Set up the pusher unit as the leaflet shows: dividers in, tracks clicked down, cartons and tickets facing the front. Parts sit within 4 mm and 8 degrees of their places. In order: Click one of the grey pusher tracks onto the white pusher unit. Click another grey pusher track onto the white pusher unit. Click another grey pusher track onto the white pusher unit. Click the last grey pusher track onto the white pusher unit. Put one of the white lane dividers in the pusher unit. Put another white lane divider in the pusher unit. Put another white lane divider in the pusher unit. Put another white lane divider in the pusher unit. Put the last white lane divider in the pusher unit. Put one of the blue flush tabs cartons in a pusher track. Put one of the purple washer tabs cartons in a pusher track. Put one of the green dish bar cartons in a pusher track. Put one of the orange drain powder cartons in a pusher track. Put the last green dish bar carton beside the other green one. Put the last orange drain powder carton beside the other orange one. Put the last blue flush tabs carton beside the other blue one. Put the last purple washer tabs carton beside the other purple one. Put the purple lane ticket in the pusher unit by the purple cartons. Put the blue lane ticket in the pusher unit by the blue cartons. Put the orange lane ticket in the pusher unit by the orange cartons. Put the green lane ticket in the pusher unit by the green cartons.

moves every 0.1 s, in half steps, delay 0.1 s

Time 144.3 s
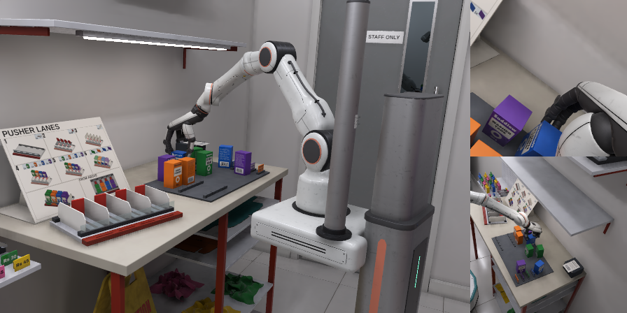C513 R447605701500600500410500543053t521529677i534603678m509603678r486557587l470557578e534502613

R502424498
R502416498r500501496l500501497
R500418498
R499424494
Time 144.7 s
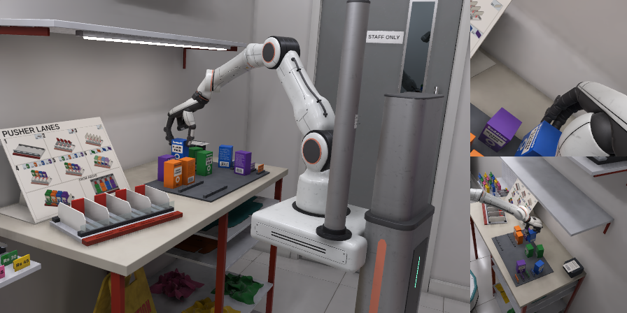C513 R447590701500600500410500543053t521529677i534603678m509603678r486558583l470558575e536499609

R493434473r499502498l500501498
R489442446500498500500
R483448411500492500500
R478454388500482498500
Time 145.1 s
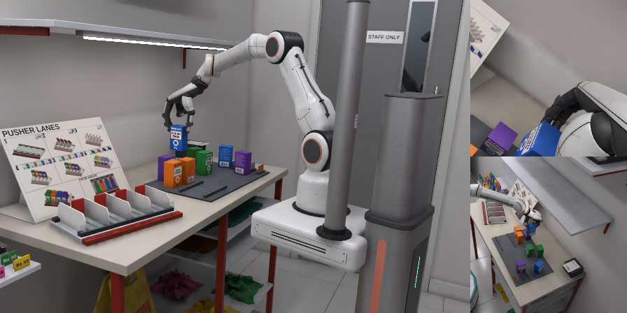C513 R446577695500600500410500543053t521529677i534603678m509603678r486560580l469560572e538494604

R473466378500474498500
R472476372498468498500
R474484372498464500500
R474492372498462500500
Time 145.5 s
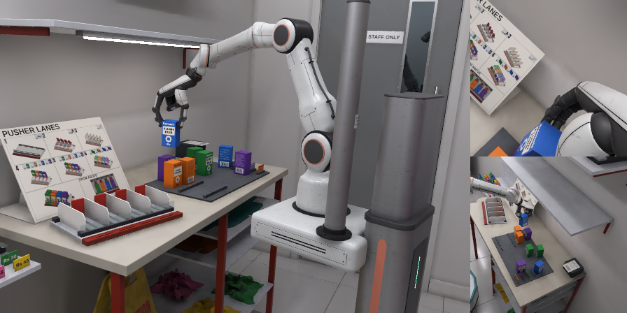C513 R441569670501600501403500526053t521529677i534603678m509603678r486560580l469560572e542486590

R472502370498456500500
R472508372496452500500
R474516372496450500500
R474520372496448500500
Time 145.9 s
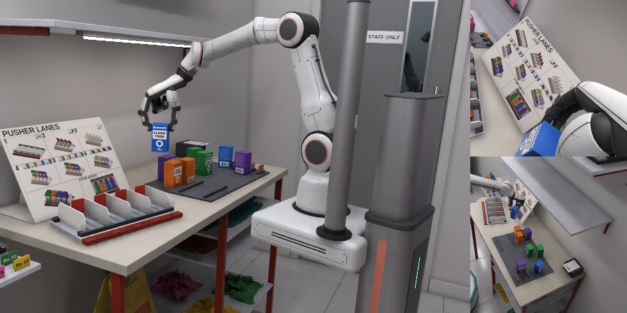C513 R435569642501600502400501495053t521529677i534603678m509603678r486560580l469560572e544483582

R474522372496448500500
R472524372496448500500
R472522372496448500500
R473520374498452500500
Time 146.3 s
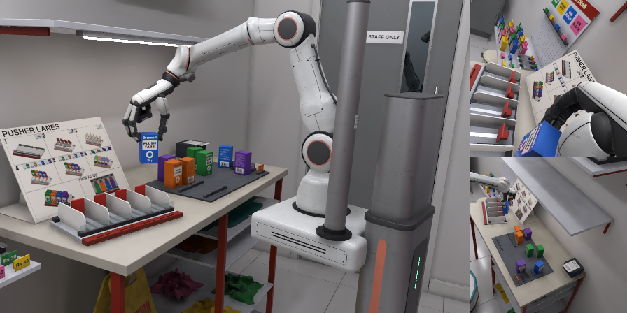C513 R429574615501600502409502458053t521529677i534603678m509603678r486560580l469560572e541483579

R475522376498456502500
R477530380496460501500
R480540405496470500500
R488544436496482500500
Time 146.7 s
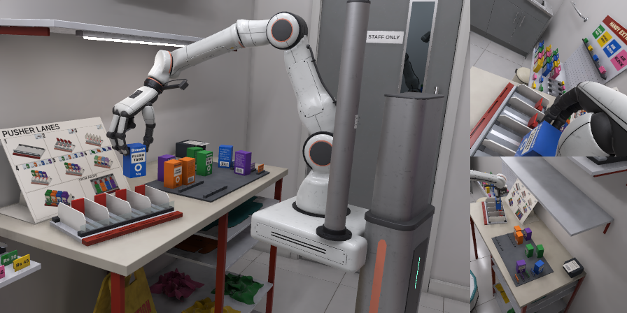C513 R424579588500600502428502430053t521529677i534603678m509603678r486560580l469560572e535485576

R494540465
R500532486498498502500
R500518498
R502504500
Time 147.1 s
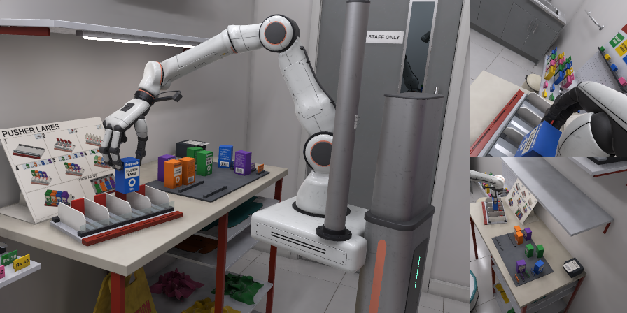C513 R422588579501600501434502425053t521529677i534603678m509603678r486560580l469560572e530487575

hold
hold
hold
hold
R506496503
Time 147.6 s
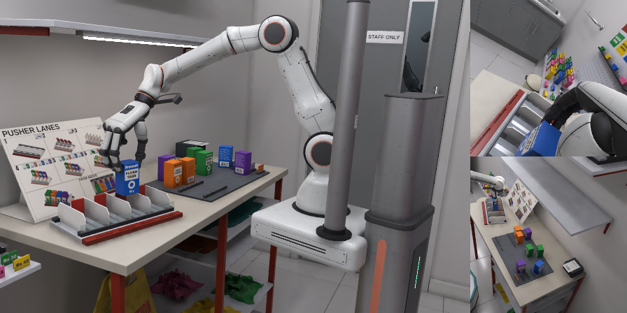C513 R422589579501600501434501425053t521529677i534603678m509603678r486560580l469560572e530487575

hold
hold
hold
R498520504498500500500
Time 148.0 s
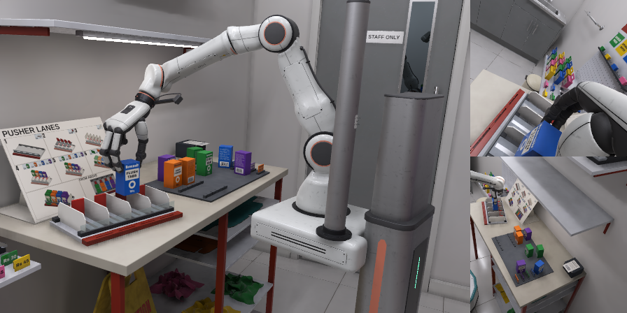C513 R422589579500600501434501425053t521529677i534603678m509603678r486560580l469560572e530487575

R495542507498500498500
R495556509
R495552505
R500540502
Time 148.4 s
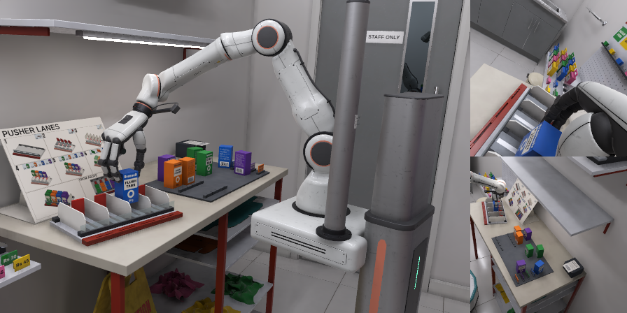C513 R420598580502600500434501425053t521529677i534603678m509603678r486560580l469560572e526490577

R504522500
R504508500
hold
hold
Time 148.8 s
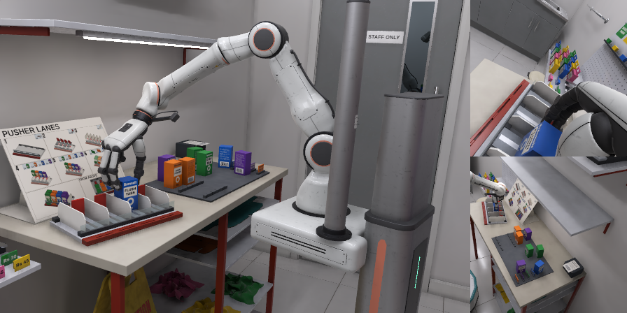C513 R420603580502600500434501425053t521529677i534603678m509603678r486560580l469560572e523491578

Rt501508499i500496500m499497500r500501499
R504502500t500503500i500499500m500499500r500501500
R504500500t500499500i500501500m500501500r500499500
Rt500499500i500501500m500501500r500499500
R502496500t500498500i500502500m500502500
R502492500t500498500i500502500m500503500
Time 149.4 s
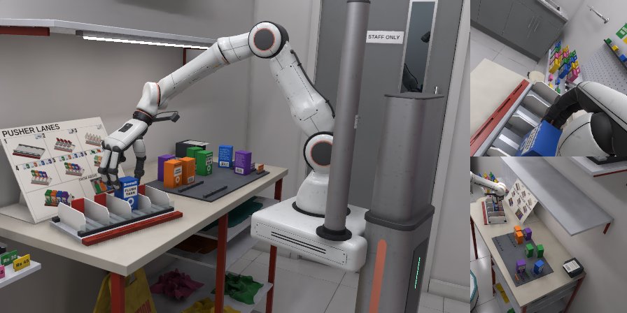C513 R420603580501600500434501425056t522527677i534604678m509605678r486559580l469560572e523491578

R504482500t500496500i500504500m500504500
R504472500t500497500i500503500m500502500
R502456500t500498500m500501500r500498503l501498505
R502446500r500498509l500498504
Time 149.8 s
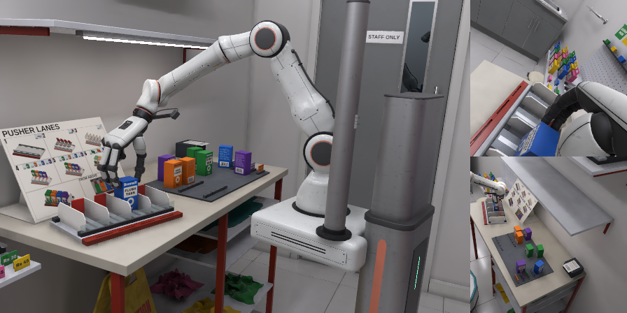C513 R420600581501600500434501425063t521524677i534608678m509608678r486559580l469560572e525490577

R503442504t500501500r500499507l501497508
R506446515498502500500r500499505l500499504
R509458541498508500500r500500503
R513466570500516500500r500500503l500500502
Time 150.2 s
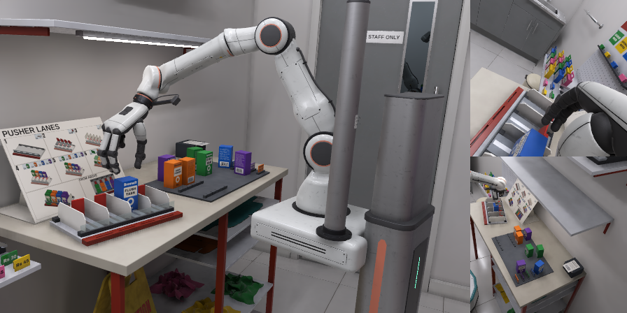C513 R420589582501600500434501425063t521524677i534608678m509608678r486557587l469556579e528488576

R518482597500526500500r500500503l501500502
R522496618500536500500r500500503l501500502
R526504628500546500500r500500503l501500502
R527508624500550500500r500500503l500500502
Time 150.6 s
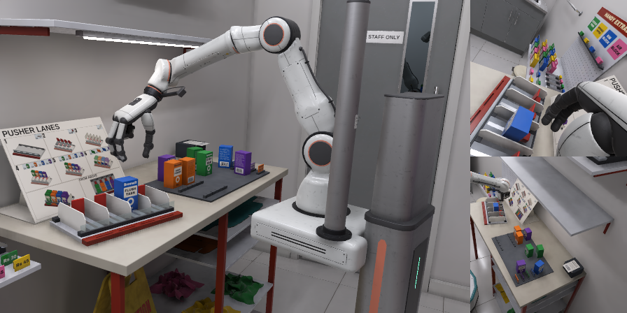C513 R423585602501600499421500439063t521524677i534608678m509608678r486557591l469557581e532488581

R529508627502554500500l500500502
R529508625502556500500l500499502
R527508624504556500500l501499501
R526510628504558500500l501499501
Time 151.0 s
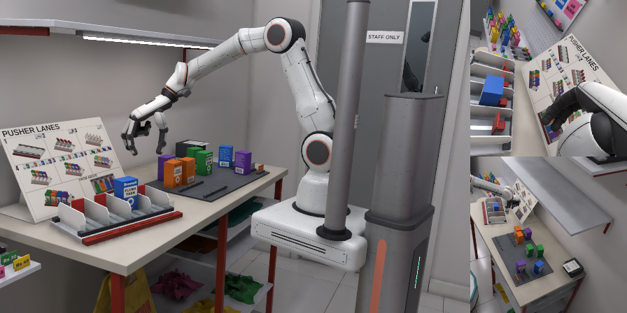C513 R428587628501600497403500474063t521524677i534608678m509608678r486557594l469556584e536487586

R525512624504554500500
R525514624504552500500
R523516626504548500500
R521518624506546501500
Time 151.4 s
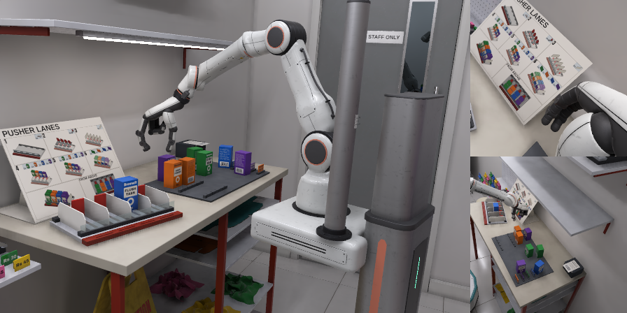C513 R433590660500600497402501520063t521524677i534608678m509608678r486557594l470555585e536490594

R517522607506540499500
R513524588504532499500
R509522560504520500500
R506518533504510500500
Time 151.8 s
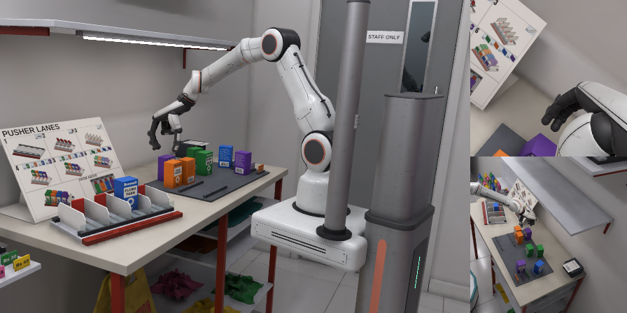C513 R436595680501600498410502543063t521524677i534608678m509608678r486557594l470555585e533494600

R504510513
R502504502
hold
hold
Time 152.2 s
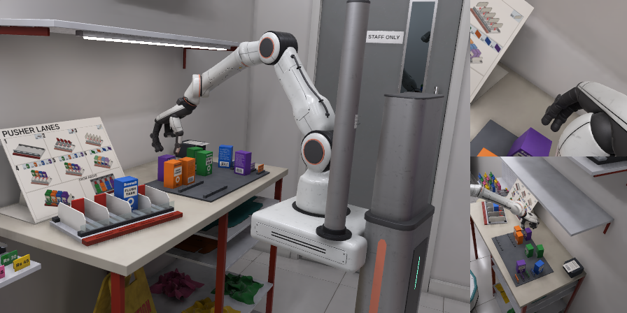C513 R437597685500600499412501547063t521524677i534608678m509608678r486557594l470555585e533496602

hold
hold
R500500496
hold
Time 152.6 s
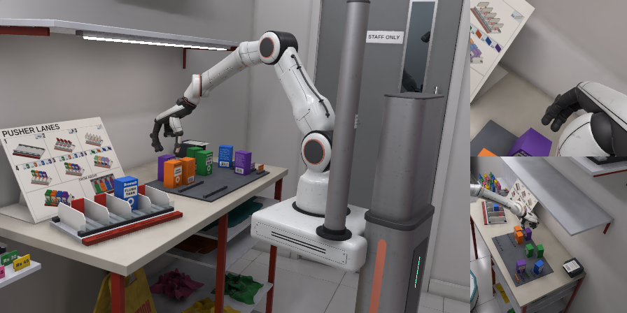C513 R437597685500600499412501547063t521524677i534608678m509608678r486557594l470555585e533496602

R500498498
hold
hold
R500502498t500503500i499497500m500497500
R500506498i499498500m500499500
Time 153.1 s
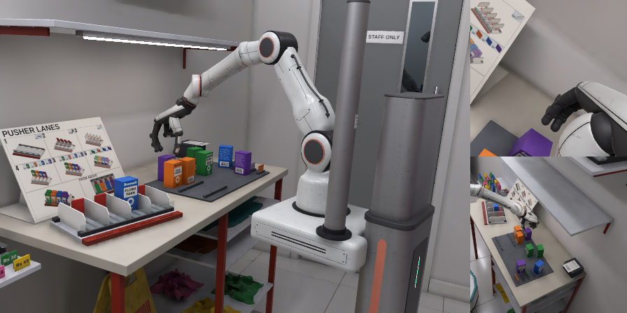C513 R436597684501600499412501547063t521524677i534608678m509608678r486557594l470555585e532496602

R502508498t500507499i499497499m500497499r500500497l500500498
R502508498t500501500i500499500m500499500r499500500l501500500
R502520500t500503500i500498500m500498500r500500499l500500499
R502534500t500499500r500500501l500500501
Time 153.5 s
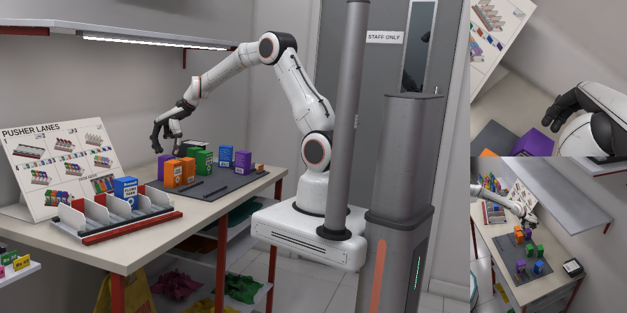C513 R436599684501600499412501547055t522529676i533605678m509606677r486557592l470555583e532496602

R502538498t500503500i500499500
R502530498t499500500m500499500
R500514498502500502500
Rt500499500
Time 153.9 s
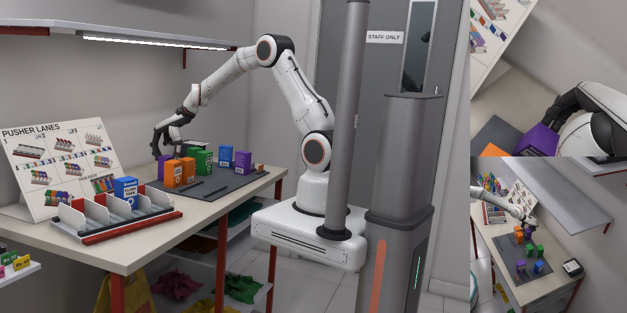C513 R436607684501600499412501547053t521530677i533604678m509604678r486557593l470555584e530498604

R502498498
hold
Rt500503500i500498500m500498500
Rt500505500i500495500m500496500
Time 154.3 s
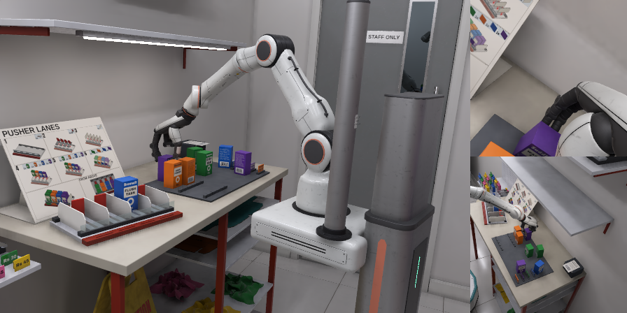C513 R436608684500600500412500547053t521529677i533604678m509604678r486557593l470555584e530498604

Rm500496500
Rt500504500i500495500m500496500
Rt500504500i500495500m500496500
Rt500504500i500495500m500496500
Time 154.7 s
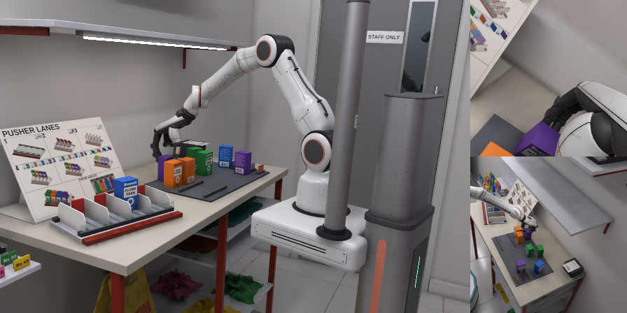C513 R436607684500600500412500547043t521535677i533598678m509598678r486557593l470555584e530498604

Rt500501500i500499500m500499500
Rt500505498i500499499m500499499r500500498l501500499
Rt501510498i500497499m500497499r500500496l501501496
Ri500496499r500500496
R502494500i499495499m500496499r500500496l501501496
R502484500t501509498i499494499m500495499r500500496l501501497
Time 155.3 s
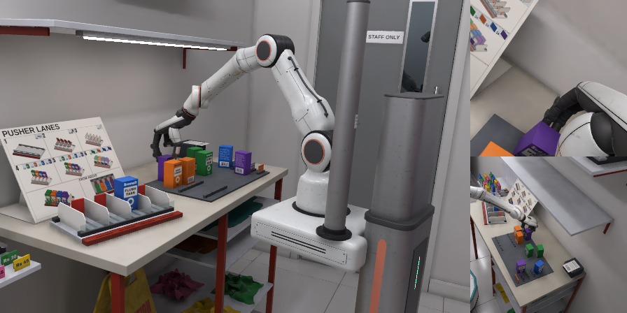C513 R436608684500600500412500547041t522536676i534598678m509598678r486557590l470556581e530498604

R502470500r500500496l501501497
R500454498r500501496l500501497
R500442498r500501496l500501497
R500426496
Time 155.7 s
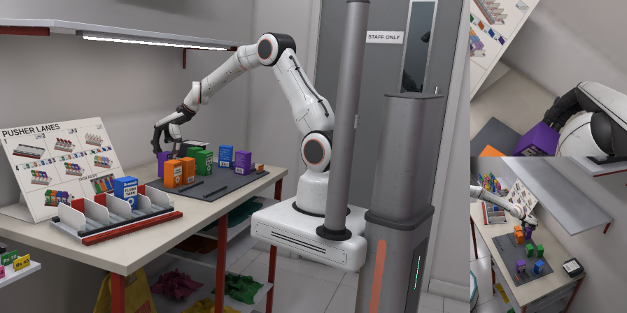C513 R436602684500600500412500547041t522536676i533597678m509598678r486557586l470557577e532497603

R501412492r499501496l500501497
R501408476
R499408456
R499416427500502498500r500502498l500501498
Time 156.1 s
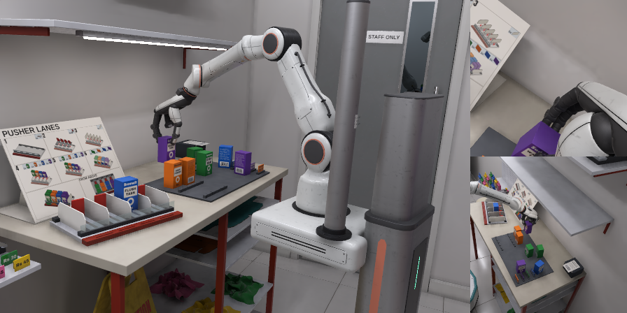C513 R436585682499600500412499547041t522536676i533597678m509598678r486558581l469559574e535492598

R498430403500506498500
R496450385498508500500
R495464374498508500500r499502499
R496484369498510498500
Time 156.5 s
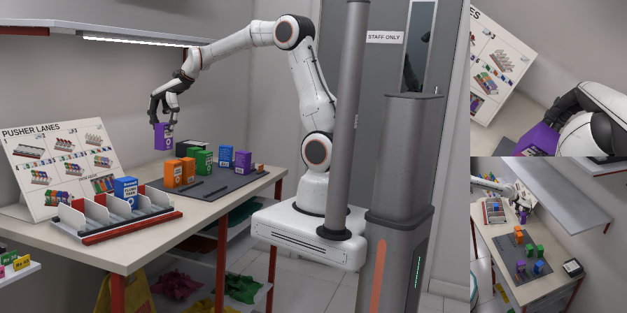C513 R436570663499600501414499551041t522536676i533597678m509598678r486560579l469560572e543484584

R496498371498512498500
R496514371498512498500
R496520372498510500500
R496528371498510500500
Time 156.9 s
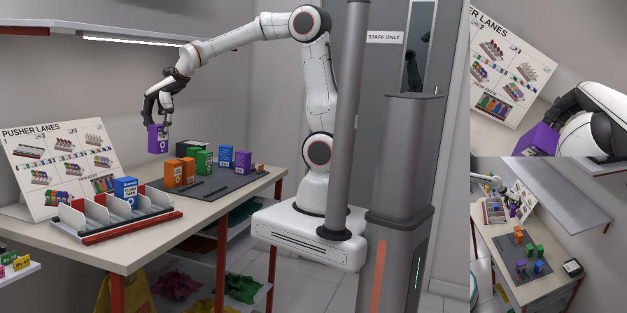C513 R435570636500600501419499558041t522536676i533597678m509598678r485561579l469560572e552479571

R498530373498510500500
R497536377498510498500
R496540383496508498500
R497544409
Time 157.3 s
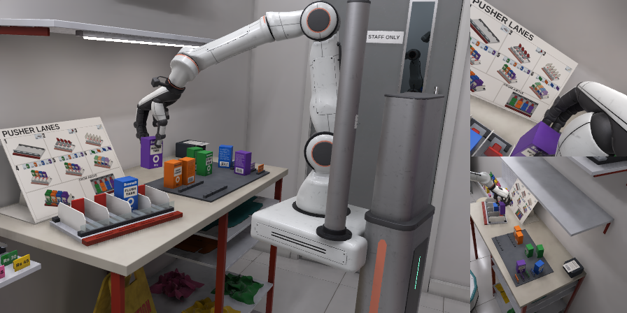C513 R434578605500600502424499565041t522536676i533597678m509598678r485561579l469560572e557478564

R500548437
R502544466498500500500
R502532486
R502516498
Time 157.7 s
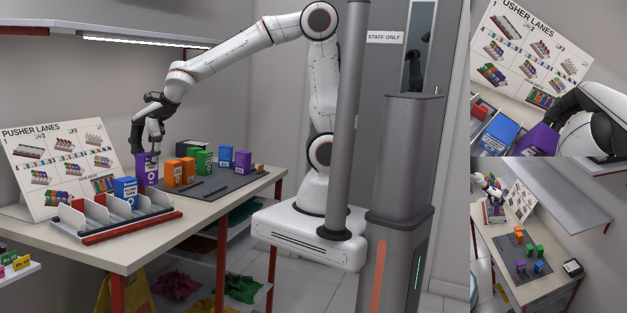C513 R434586593500600501425499566041t522536676i533597678m509598678r485561579l469560572e554478563

hold
hold
hold
hold
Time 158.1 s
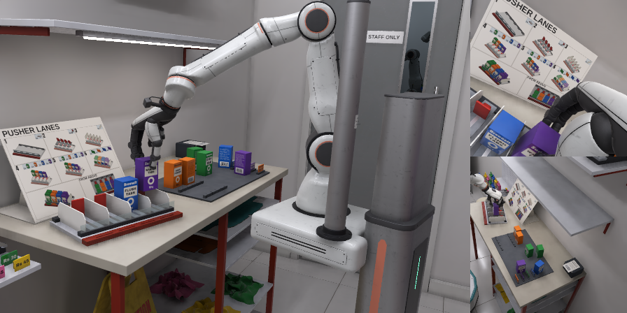C513 R434589593500600501425500566041t522536676i533597678m509598678r485561579l469560572e553478563

hold
R504496502
R503496504
hold
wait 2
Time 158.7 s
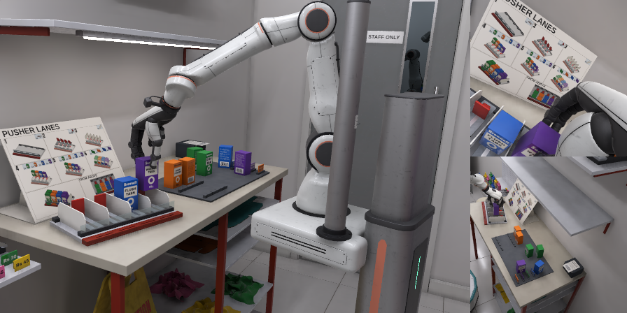C513 R434589593500600501425500566041t522536676i533597678m509598678r485561579l469560572e554478563

R500520502
R496542503502498500500
R495556505504498500500
R497554506502500502500
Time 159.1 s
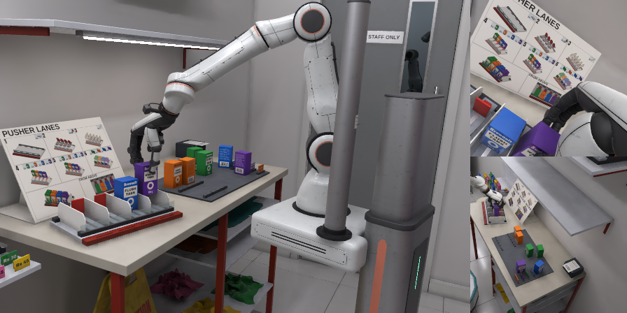C513 R433595594500600501424499565041t522536676i533597678m509598678r485561579l469560572e551479563

R500542504
R502524502
hold
hold
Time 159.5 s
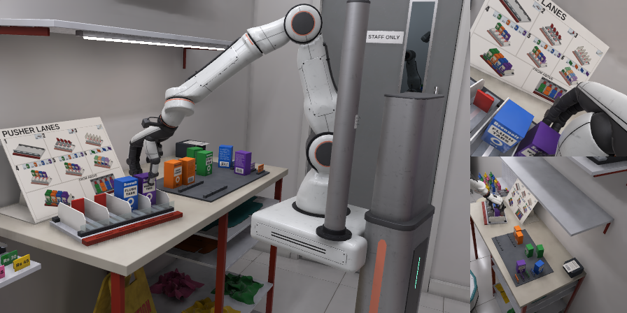C513 R432603595500600502425499566040t522536676i533597678m509598678r485561579l469560572e545480564

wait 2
R502500500t500505499i500498499m500498499
R502502500t501500500i500499500m500499500
Rt500499500i500501500m500501500
R504498500t500498500i500502500m500502500
R504496500t500498500i500503500m500503500
R502494500t500497500i500503500m500503500
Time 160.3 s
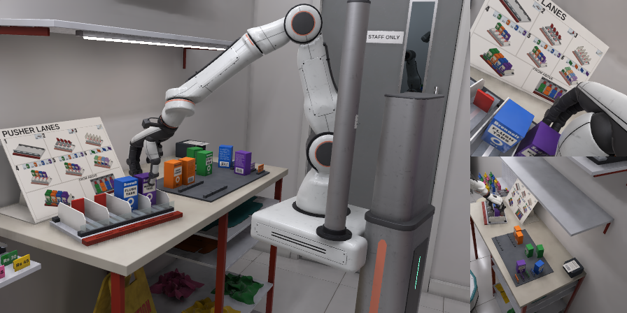C513 R432603595500600502425498566044t522534676i534599678m509599678r485561579l469560572e545480564

R502484500t500492500i500508500m500508500r500498505l501498505
R502472500t500489500i500511500m500511500l500498504
R502454500i500509500m500509500r500497510l501497508
R503446504500502500500l500499504
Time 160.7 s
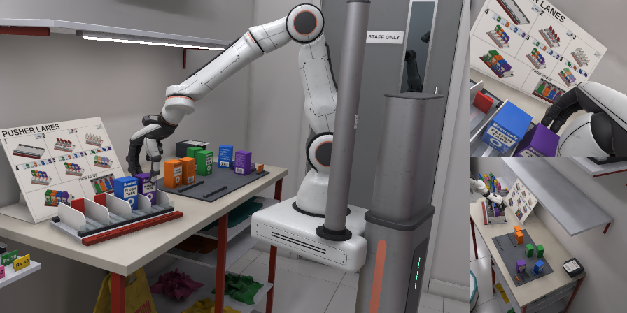C513 R432600594500600502425498566059t522527676i534607678m509607678r486559583l469558575e547480564

R508452519498508502500r500500505
R513466542496516503500r500500503l501500502
R520478581496526503500r500500503l501500502
R528484614495532505500r500500503l501500502
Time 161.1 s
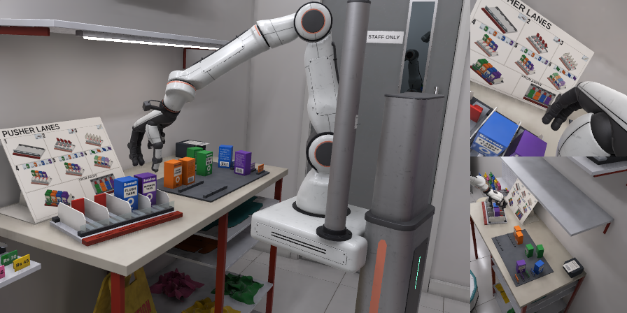C513 R433591599498600501429498570068t522522676i534611678m509611678r486558590l469557580e552479564

R534488633493536507500r500500503l500500502
R536492635495536509500l500500502
R535494637497540510500
R535496637497542510500l501499501
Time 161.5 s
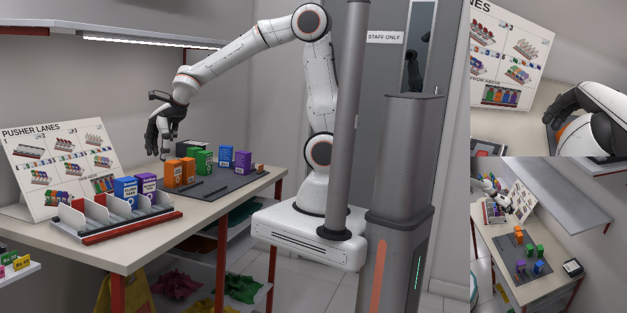C513 R439588625493600496449500586069t522521676i534611678m509611678r486558594l469557583e551479568

R537494640499546510500l501499501
R537494640499550512500l501499501
R537492638500552514500
R536494633502552512500
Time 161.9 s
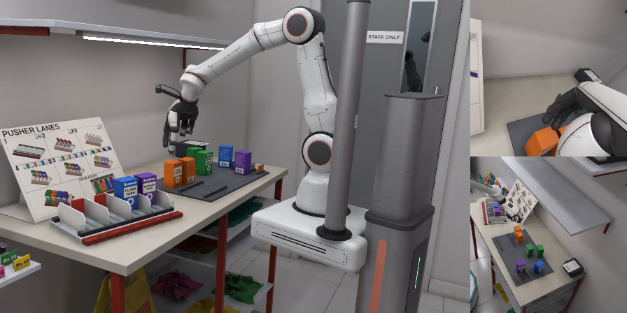C513 R445587655483598496480501598069t522521676i534611678m509611678r486558594l470556584e546481576

R536496633504552513500
R536500635504552513500
R536506633506548513500
R534512635507546511500
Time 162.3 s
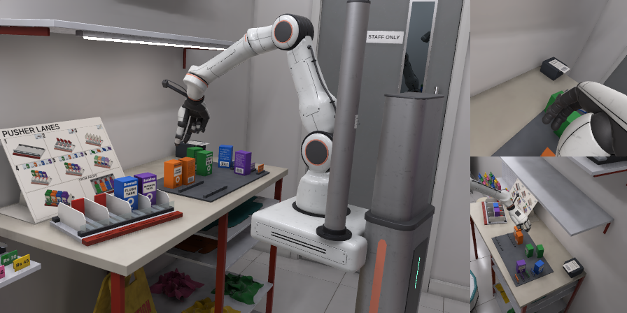C513 R451586684473596503518501598069t522522676i534611678m509611678r486558594l470555584e540486586

R534516635507542509500
R532520633507540509500
R530524617509536509500
R526528600509534507500
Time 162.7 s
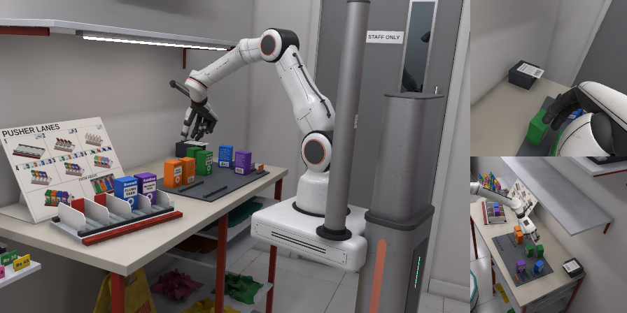C513 R458590714469594515547502588069t522522676i534611678m509611678r486558594l470555584e532496601

R517528571507528505500
R509524539506518503500
R504512515506510503500
hold
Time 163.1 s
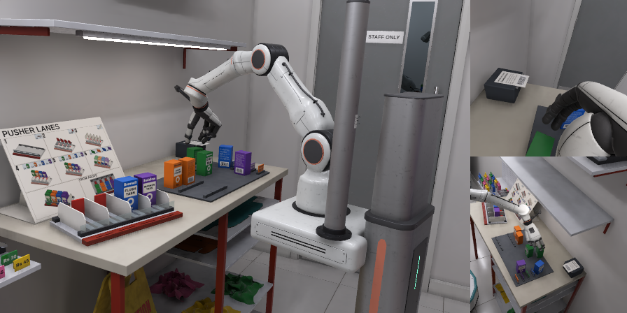C513 R461595731469592524564501577069t522522676i534611678m509611678r486558594l470555584e527505611

hold
hold
hold
hold
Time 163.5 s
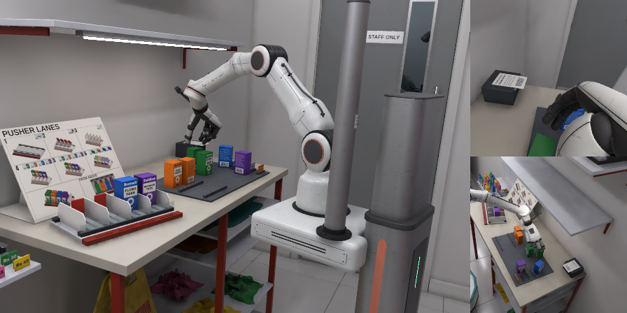C513 R462596731469591526565501576069t522522676i534611678m509611678r486558594l470555584e527506611

R500498498
R499498496
hold
hold
hold
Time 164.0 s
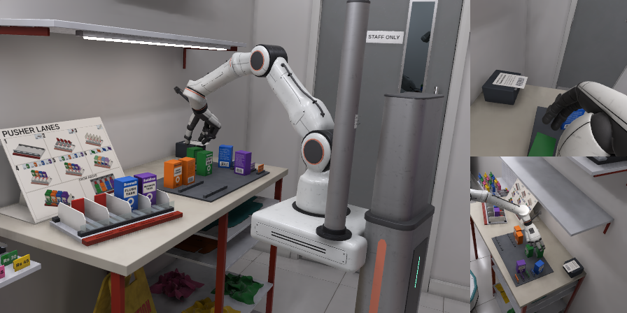C513 R461596731469591526565500576069t522522676i534611678m509611678r486558594l470555584e527506611

R502514500
R504532500500498498500
R504548500
R502548500
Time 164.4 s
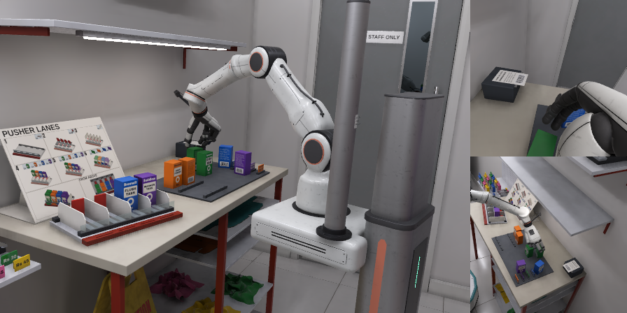C513 R461601731469592526564500577069t522522676i534611678m509611678r486558594l470555584e526507612

R500540498
R502524498
R502510498
R502502498
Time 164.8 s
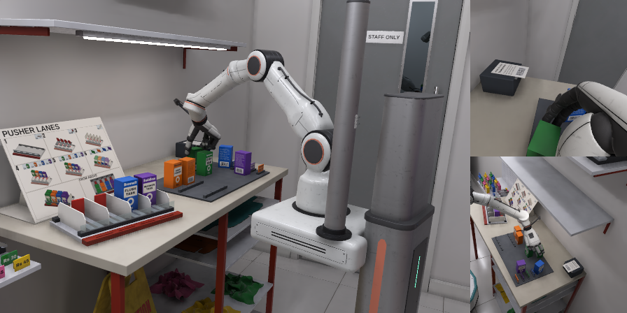C513 R461609731469592526564500577069t522522676i534611678m509611678r486558594l470555584e524510614

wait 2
Rt500503500i500497500m500497500
Rt500505500i500495500m500495500
Ri500495500m500495500
Rt500504500i500495500m500495500
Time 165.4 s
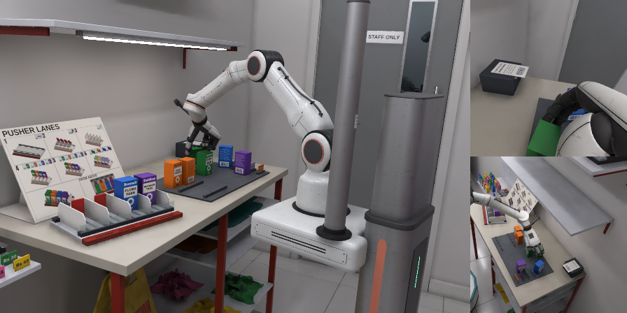C513 R461609731469592526564500577064t522524676i534609678m509609678r486558594l470555584e524510614

Rt500504500i500495500m500495500
Ri500495500m500495500
Rt500499500i500499500m500499500
Rt500504499i500499499m500499499r500500499l500500499
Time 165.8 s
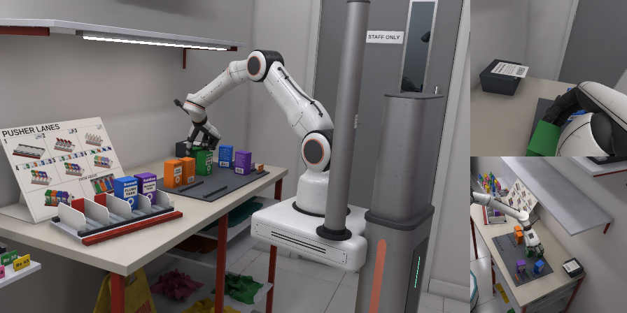C513 R461609731469592526564500577056t522527677i534603678m509603678r486558594l470555584e524510614

Rt500508499i500498499m500497499r500500496l500501497
Rt500510499i499496500m500496499l501501496
R500494498i499496500r500500496l501501496
R502484498t500509499i499494500m500494499r500500496l501501497
R502472498t501510499i500494499r500500496l501501497
